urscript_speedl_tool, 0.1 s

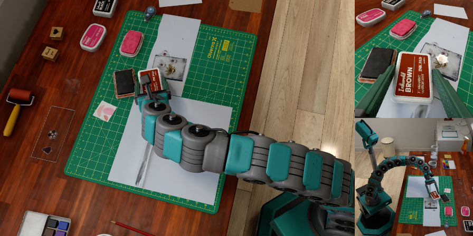R -123 994 540, -14 60 79, 98 0 18, 69. Camera 1794, -4 92 39, 100 4 0

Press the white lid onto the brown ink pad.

speedl(in_tool([0.017, -0.074, 0.030, 0.00, 0.00, 0.00]), a=5)
rq_move(66)
